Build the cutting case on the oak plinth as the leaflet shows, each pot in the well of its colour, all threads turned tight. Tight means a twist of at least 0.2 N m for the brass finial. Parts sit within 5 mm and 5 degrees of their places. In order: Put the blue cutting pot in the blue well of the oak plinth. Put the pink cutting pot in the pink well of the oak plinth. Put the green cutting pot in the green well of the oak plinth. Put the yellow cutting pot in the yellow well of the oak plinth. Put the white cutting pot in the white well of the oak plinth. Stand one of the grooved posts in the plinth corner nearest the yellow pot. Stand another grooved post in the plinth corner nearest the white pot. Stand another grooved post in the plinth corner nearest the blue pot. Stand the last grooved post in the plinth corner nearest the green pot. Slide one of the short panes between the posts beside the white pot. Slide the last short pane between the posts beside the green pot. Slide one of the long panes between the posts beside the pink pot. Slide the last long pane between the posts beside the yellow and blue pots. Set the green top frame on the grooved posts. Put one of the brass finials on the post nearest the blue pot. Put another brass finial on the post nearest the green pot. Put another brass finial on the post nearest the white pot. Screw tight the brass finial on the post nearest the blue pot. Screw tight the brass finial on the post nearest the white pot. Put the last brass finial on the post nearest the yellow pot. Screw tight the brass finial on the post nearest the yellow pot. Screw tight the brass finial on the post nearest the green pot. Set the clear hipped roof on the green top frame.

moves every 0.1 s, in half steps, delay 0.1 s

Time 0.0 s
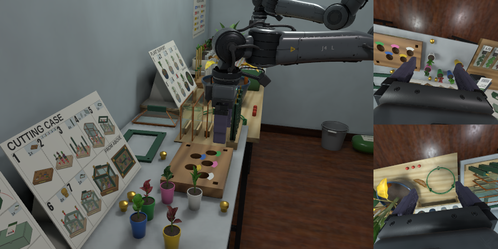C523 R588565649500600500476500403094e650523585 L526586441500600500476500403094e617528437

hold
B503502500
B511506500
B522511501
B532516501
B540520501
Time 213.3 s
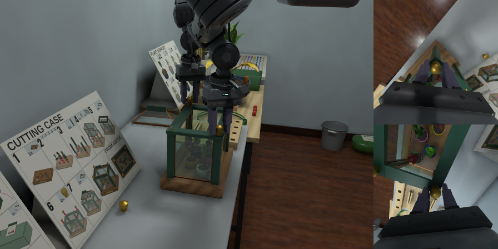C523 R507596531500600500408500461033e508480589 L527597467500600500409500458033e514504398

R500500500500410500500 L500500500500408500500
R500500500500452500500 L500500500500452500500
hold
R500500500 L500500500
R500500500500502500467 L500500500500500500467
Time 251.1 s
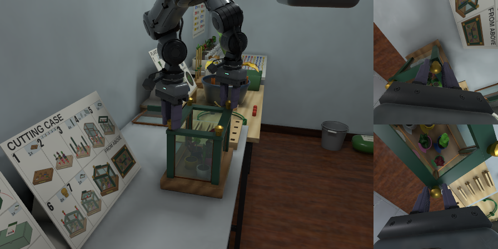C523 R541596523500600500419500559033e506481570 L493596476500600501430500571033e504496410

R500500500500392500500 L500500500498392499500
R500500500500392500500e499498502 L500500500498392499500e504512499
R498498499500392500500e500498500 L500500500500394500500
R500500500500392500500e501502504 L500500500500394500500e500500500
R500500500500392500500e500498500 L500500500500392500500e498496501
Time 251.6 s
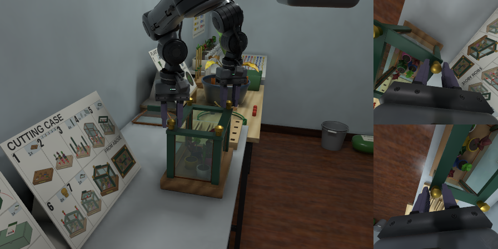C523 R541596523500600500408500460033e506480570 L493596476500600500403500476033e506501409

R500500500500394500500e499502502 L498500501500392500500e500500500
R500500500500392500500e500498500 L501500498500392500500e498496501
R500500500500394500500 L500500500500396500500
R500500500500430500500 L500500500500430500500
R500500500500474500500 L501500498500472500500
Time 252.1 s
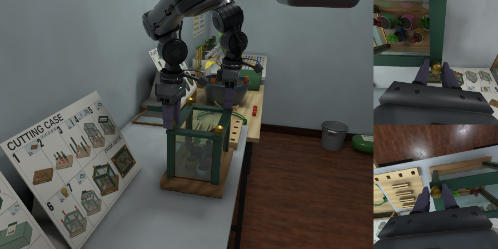C523 R541596523500600500483500401033e506479569 L493596476500600500467500406033e506501409

hold
R500500500500500500467 L500500500500500500467
R500500500
hold
hold
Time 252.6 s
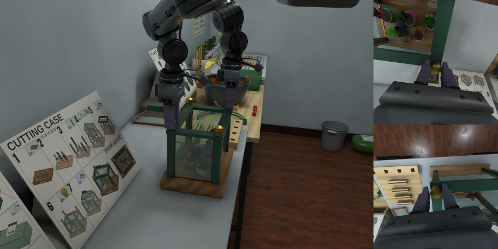C523 R541596523500600500489500401033e506478568 L493596476500600500473500404026e506501408

hold
hold
R500500500500504500500 L500500500500504500500
R500500500500538500500 L500500500500538500500
R500500500500582500500 L500500500500582500500e490482506
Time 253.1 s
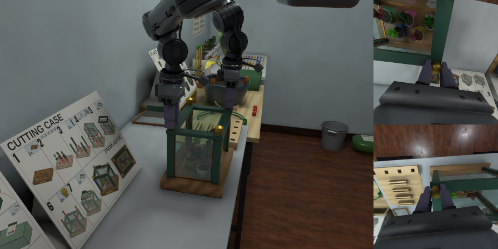C523 R541596523500600500484500401025e506478568 L493596476500600500468500405025e506501408

R500500500500602500500 L499500502500602500500
R500500500500606500500 L499500502500606500500
R500500500498608499500 L502500501500608500500
R500500500498608499500 L502500501500608500500e490478508
R500500500500608500500 L500500500500608500500
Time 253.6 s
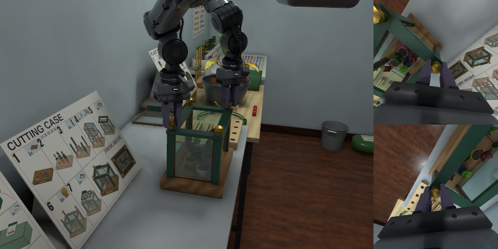C523 R541596523500600500409500459025e507486575 L493596476500600500403500474025e504497409

R500500500500608500500 L500500500500608500500
R500500500500608500500 L500500500500608500500
R500500500500608500500e508524517 L500500500500608500500e487474511
R502500501498608499500 L500500500500608500500
R502500501498608499500 L500500500500608500500
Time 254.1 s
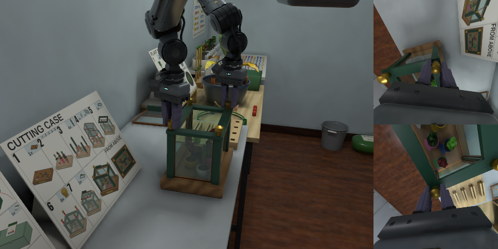C523 R541596523500600500419500558025e509494581 L493596476500600500429500571025e501491412

R502500501500608500500 L502500501500608500500
R502500499501608498500 L502500501500608500500
R501500498498608499500e504510507 L502500501500608500500e490476516
R502500499498608499500e499494498 L502500501500608500500
R501500498498606499500 L500500500500608500500
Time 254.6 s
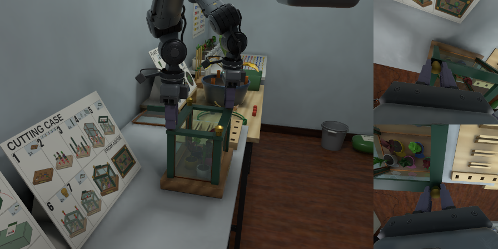C523 R541596523500600500509500600025e512501585 L493596476500600500525500597025e499485415

R501500498498606499500e499498502 L500500500500608500500
R501500498498608499500e498496499 L500500500500608500500e497490505
R501500498498608499500e503506505 L500500500500608500500
R501500498498608499500e499498502 L500500500500606500500e501502498
R501500498498610499500 L500500500500608500500
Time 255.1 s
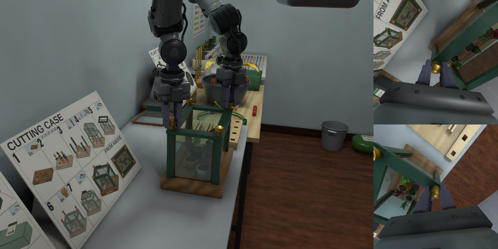C523 R541596523500600500590500543025e512501585 L493596476500600500596500527025e497480418

R501500498500608500500e498496499 L500500500502608501500e499498498
R501500498500608500500e497492497 L500500500501608498500e501502496
R501500498498608499500 L500500500500608500500
R500500500498606499500e510520515 L500500500500604500500
R500500500500570500500 L500500500500570500500
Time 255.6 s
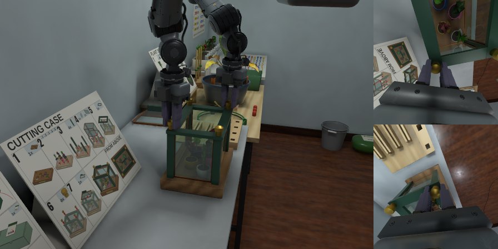C523 R541596523500600500583500444025e512501585 L493596476500600500572500431025e497480418

R500500500500526500500 L500500500500528500500
hold
hold
R500500500500500500510 L500500500500500500510
R500500500500500500508 L500500500500500500508
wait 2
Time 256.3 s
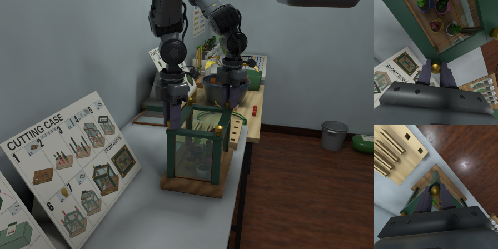C523 R541596523500600500569500427025e513503586 L493596476500600500556500417025e496478420

hold
hold
R500500500500484500500 L500500500500482500500
R500500500500440500500 L500500500500440500500
R500500500500404500500 L500500500500406500500
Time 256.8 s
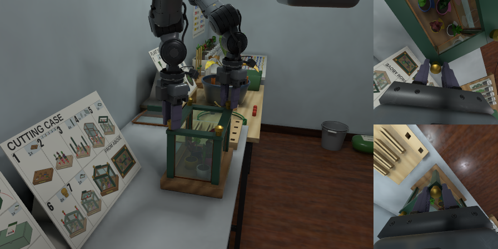C523 R541596523500600500572500431033e513503586 L493596476500600500560500420033e496479419

R500500500500394500500e487472486 L500502500500394500500
R500500500500394500500 L501500498500392500500
R500500500500392500500 L500500500500392500500
R501500498500392500500e490472483 L500500500500392500500e507518489
R500500500500392500500 L500500500500392500500
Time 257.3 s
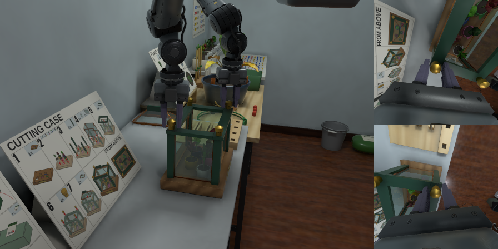C523 R541596523500600500598500522033e510496582 L493596476500600500600500506033e499486415

R498500499500392500500 L498500499500392500500
R500500500500392500500e491470479 L502502501500394500500
R502500501500392500500 L500500500500394500500
R500498500500394500500 L498500499500392500500
R500498500500394500500e492468475 L500500500498392499500e507518496
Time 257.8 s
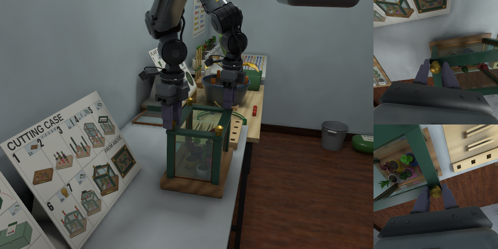C523 R541596523500600500530500595033e508488577 L493596476500600501546499589033e501491412

R500500500500392500500 L502500501498392499500
R500500500500392500500 L499500502499392502500
R500500500500392500500e498482485 L501502498500392500500e508516494
R500500500500392500500e498490493 L500500500500394500500
R500500500500392500500e497498503 L500500500500392500500
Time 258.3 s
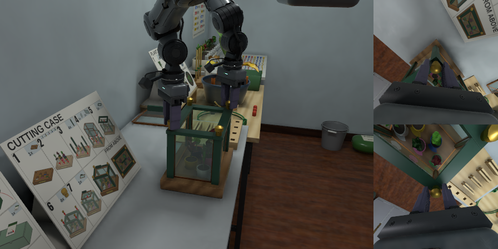C523 R541596523500600500433500574033e506481570 L493596476500600500446500584033e504497410

R500500500500392500500e500500500 L500500500500392500500
R500500500500392500500e499500504 L500500500500392500500
R500500500500394500500e500500500 L500500500500392500500
R500500500500394500500e499502504 L500500500500392500500e498498501
R500500500500392500500e499500502 L500500500500394500500
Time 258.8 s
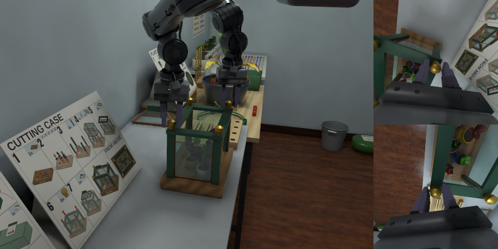C523 R541596523500600500402500480033e506481570 L493596476500600500400500496033e506501408

R500500500500392500500 L499498502500394500500e502504501
R500500500500392500500e500496500 L502500499501392498500e499500502
R500500500500392500500 L500500500501392498500e500500500
R499500502500410500500 L499500502500410500500
R500500500500452500500 L500500500500452500500
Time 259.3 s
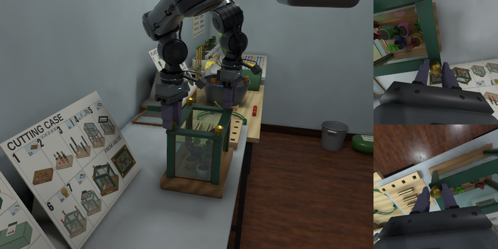C523 R541596523500600500467500405033e506479569 L493596476500600500452500412033e506501409

R501500498500486500500 L501502498500486500500
hold
R500500500500502500467 L500500500500500500467
hold
R500500500500500500500
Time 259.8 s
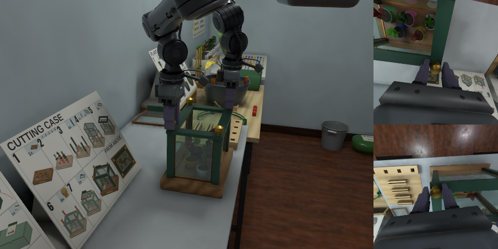C523 R541596523500600500489500401033e506477567 L493596476500600500473500404033e507502408

hold
hold
hold
R500500500500518500500 L500500500500518500500
R500500500500560500500 L500500500500560500500
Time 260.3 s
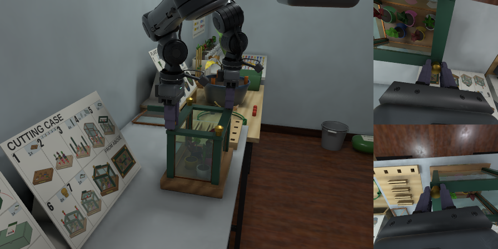C523 R541596523500600500489500401025e506478567 L493596476500600500473500404025e507502408

R500500500500594500500 L500500500500594500500e488478505
R500500500498606499500 L500500500500606500500
R500500500498608499500 L500500500500608500500
R500500500500608500500 L499500502500608500500
R500500500500608500500 L499500502500608500500
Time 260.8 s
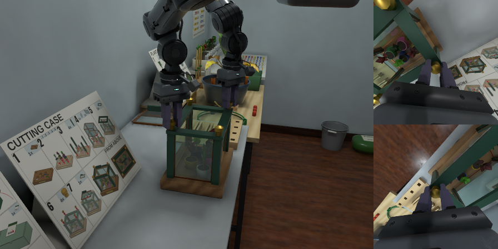C523 R541596523500600500419500441025e507485574 L493596476500600500411500455025e504498410

R500500500498608499500 L499500502500608500500e490480506
R500500500498606499500 L500500500502608501500
R500500500500608500500 L502500501502608501500e490476506
R500500500501608498500 L502500501500608500500
R502500501498608499500 L499500502500608500500
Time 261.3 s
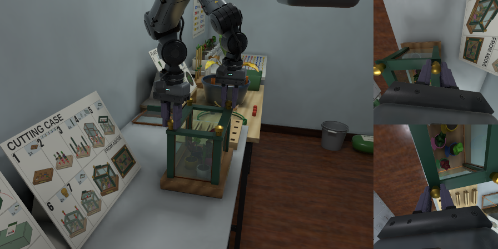C523 R541596523499600500408500540025e509494580 L493597476500600500416500555025e502493411

R502500501500608500500e509522515 L500500500500606500500
R502500501501608498500 L502500501500606500500
R502500501499608498500 L502500501500608500500
R502500501498608499500e501504504 L502500501502608501500e493472513
R502500499500606500500e497496497 L500500500502608501500
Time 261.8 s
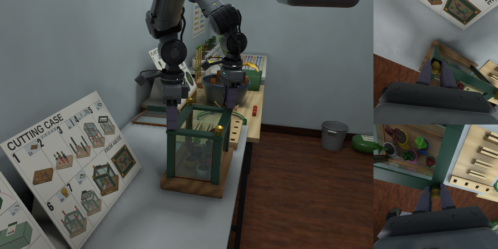C523 R541596523500600500489500599025e512501585 L493597476500600500505500600025e499487414

R502500499500608500500e501506502 L500500500500608500500
R502500499498608499500e499498502 L502500501500608500500
R502500499498608499500 L502500501500608500500e497490505
R501500498498608499500e501500502 L500500500500608500500e500500500
R501500498498608499500e498494501 L500500500500608500500e501502496
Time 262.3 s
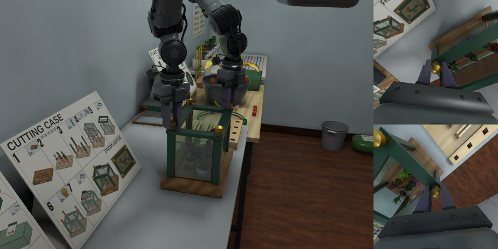C523 R541596523499600500580500560025e512501585 L493597476500600500588500547025e497481418

R501500498498608499500 L500500500500608500500e501502496
R501500498498608499500e499500502 L500500500501608498500e501502496
R501500498498608499500e498496499 L500500500501608498500e501498498
R501500498500608500500 L500500500500608500500
R500500500500592500500 L500500500500592500500
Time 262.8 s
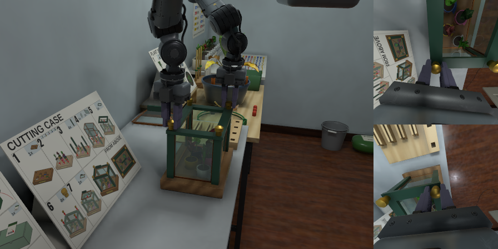C523 R541596523500600500593500462025e512501585 L493597476500600500585500447025e497481418

R500500500498548499500 L500500500500548500500
hold
hold
R501500498500500500510 L500500500500500500510
R501500498500500500508 L500500500500500500508
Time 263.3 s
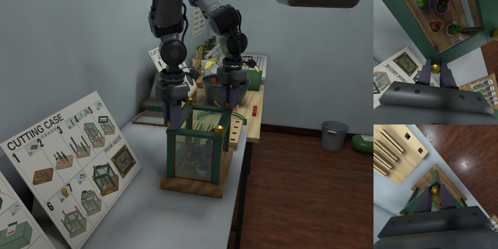C523 R541596523499600500569500427025e513504586 L493597476500600500556500417025e496479419

hold
hold
hold
hold
R499500502500498500500 L500500500500496500500
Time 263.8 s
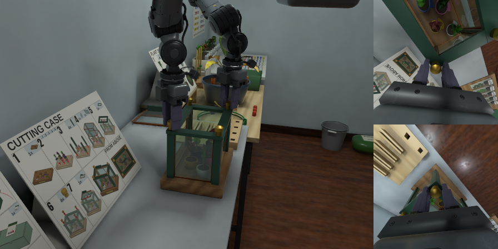C523 R541596523499600500569500427033e513504586 L493597476500600500556500417033e496479419

R499500502500462500500e494486498 L500500500500462500500
R500500500500418500500 L500500500500420500500
R498500499500398500500 L500500500500398500500
R500500500500394500500e487470486 L499500498500392500500
R500498500500392500500 L500500500500392500500
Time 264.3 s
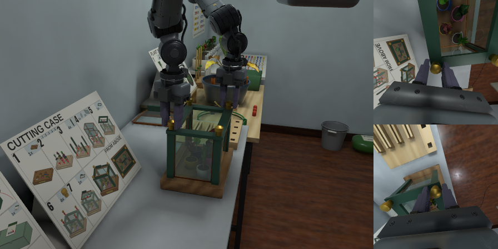C523 R541597523500600500596500470033e512500585 L493597476500600500589500455033e497483417

R500500500500392500500 L500500500500392500500
R500500500500392500500 L500500500500392500500
R500500500500392500500e489470478 L500500500500392500500e508518492
R500500500500392500500 L498500499500392500500
R498500499499392502500 L500500500500394500500
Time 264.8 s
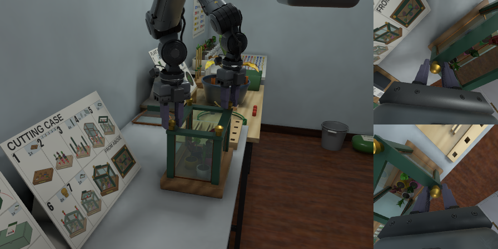C523 R541597523500600500574500568033e509492580 L493597476500600500584500555033e500489413

R500500500500392500500e492468475 L500500500500392500500
R501500502500392500500 L500500500498392499500
R500498500499392502500 L500500500498392499500
R500498500500392500500 L501500502500392500500e508516494
R501500498500392500500 L501500498500394500500
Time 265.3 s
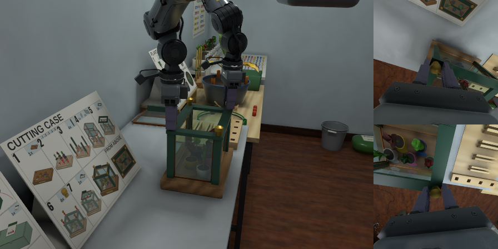C523 R541596523500600500479500598033e507484573 L493596476500600500495500600033e503495411

R498500499500394500500e498490493 L498500499500394500500
R499500502500394500500e501502502 L500502500500392500500
R502500501500392500500e501506504 L501500502500392500500
R500500500500392500500e500500500 L500500500498392499500
R500500500500392500500e500500500 L501500498498392499500e502508501
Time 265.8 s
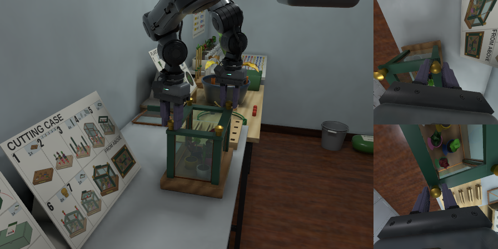C523 R541596523500600500405500531033e506481571 L493596476500600501411500547033e506500409

R500500500499392502500 L500500500500392500500e498494501
R500500500499392502500e500500500 L500500500500392500500
R498500499500392500500 L498500499500392500500e502504501
R500500500500392500500e501504504 L500500500500392500500e498496501
R499500498500392500500 L500500500500392500500
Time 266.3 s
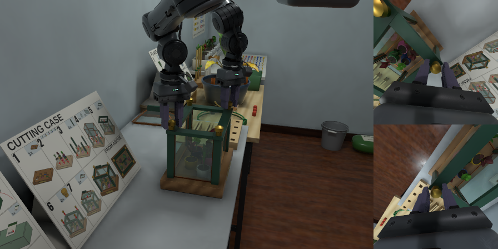C523 R541597523500600500425500434033e506480569 L493597476500600500415500447033e506501409

R502500501500396500500 L501500502500396500500
R500500500500430500500 L500500500500430500500
R500500500500474500500 L498500499500474500500
hold
R500500500500500500467 L502500501500500500467
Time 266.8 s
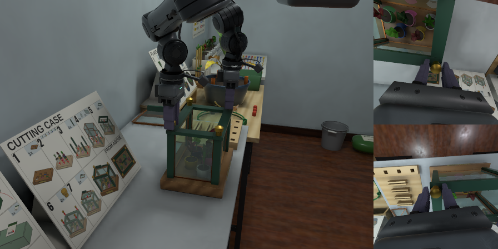C523 R541597523500600499489499401033e506477567 L493597476500600500472500404033e507503408

hold
hold
hold
R500500500
hold
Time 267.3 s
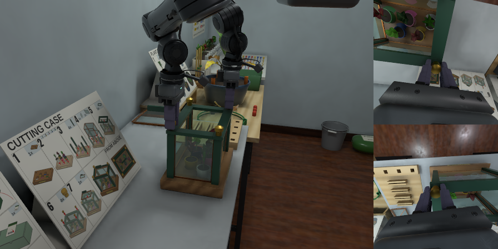C523 R541597523500600499489499401025e506477567 L493597476500600500472500404025e507503408

R500500500500504500500 L500500500500502500500
R500500500500538500500 L500500500500538500500e493486502
R500500500500580500500 L500500500500582500500
R500500500500602500500 L500500500500602500500
R500500500500606500500 L500500500500606500500
R500500500501608498500 L500500500500608500500e490480506
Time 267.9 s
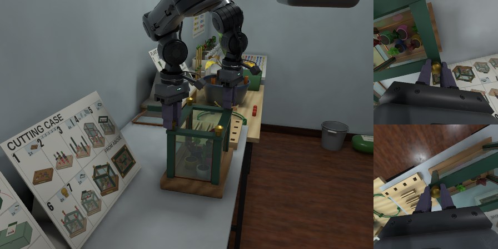C523 R541597523499600500441499419025e506482571 L493597476500600500429500430025e506500409

R500500500499608498500 L500500500500608500500
R500500500498608499500 L500500500500608500500
R500500500500608500500 L500500500500608500500
R500500500500608500500 L500500500500608500500e490480508
R502500501500608500500 L500500500500608500500
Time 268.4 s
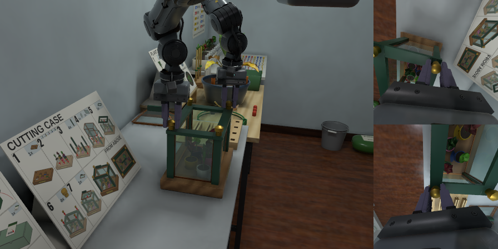C523 R541597523500600500400500510025e508491578 L493597476500600500403500526025e503496410

R502500501500608500500 L500500500500608500500e490478508
R502500501498608499500 L500500500500608500500
R500500500498608499500 L500500500500608500500
R501500498499608498500e510522515 L500500500500608500500e491476510
R501500498499608498500 L500500500500608500500
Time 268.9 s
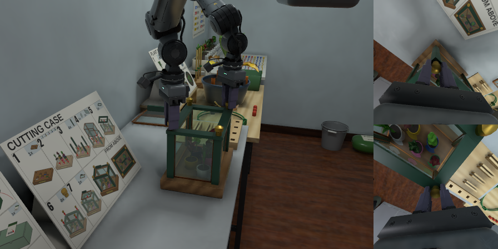C523 R541597523499600500458500591025e511499584 L493597476500600500474500597025e500490413

R501500498498608499500e499500502 L500500500500608500500
R501500498498606499500 L500500500501606498500e490476516
R501500498498608499500e501502504 L500500500501608498500
R501500498498608499500e498494499 L500500500500608500500
R500500500500608500500 L502500501502608501500
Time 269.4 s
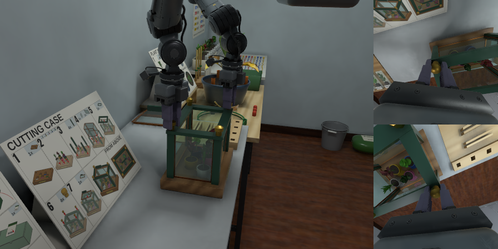C523 R541597523500600500557500582025e512501585 L493597476500600500570500571025e498483417

R500500500500608500500e500498500 L502500501502608501500e498496501
R500500500498608499500e500496500 L502500501500608500500e503504497
R500500500500608500500e501500502 L500500500501608498500e499504498
R500500500500608500500e498498499 L500500500501608498500e501502498
R500500500500608500500 L500500500500608500500e501502496
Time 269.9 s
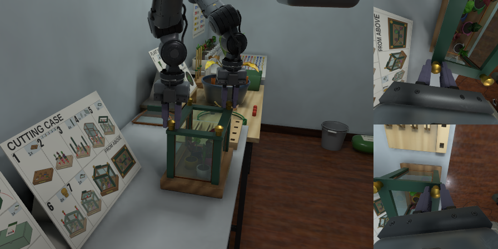C523 R541597523500600500600500492025e512501585 L493597476500600500597500476025e497481418

R500500500500606500500 L500500500500604500500
R500500500498570499500 L500500500500570500500
R500500500498526499500 L500500500500528500500
R500500500500506500500
hold
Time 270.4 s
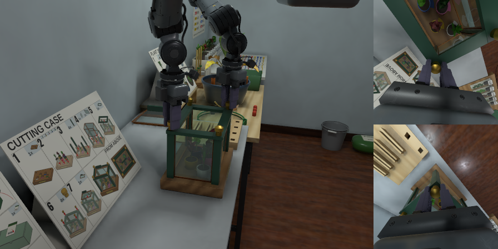C523 R541597523500600500569500428025e514504587 L493597476500600500556500417025e496480418

hold
R501500498500500500510 L500500500500500500510
R500500500500500500508 L500500500500500500508
hold
hold
hold
